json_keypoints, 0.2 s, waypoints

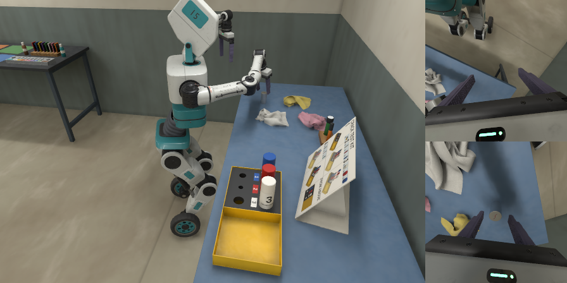R 528 142 95, 22 17 -96, -60 80 0, 72. L 314 343 258, 0 0 -100, -31 95 0, 128. Base. Camera 13 -1537 888, 9 82 -57, 99 -12 -1
{"right": {"points": [502.5, 122.2, 210.5, 556.0, 105.6, 95.0, 500.8, 178.6, 95.1]}, "left": {"points": [313.9, 343.4, 377.6, 291.1, 413.7, 257.5, 337.3, 273.1, 257.7]}, "base": [0.0, 0.0, 0.000]}

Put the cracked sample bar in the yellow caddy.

{"right": {"points": [505.5, 124.5, 199.2, 557.8, 110.1, 83.8, 505.5, 179.1, 84.0]}, "left": {"points": [314.1, 343.2, 377.6, 291.2, 413.4, 257.5, 337.5, 272.8, 257.7]}, "base": [0.1, 0.0, 0.000]}
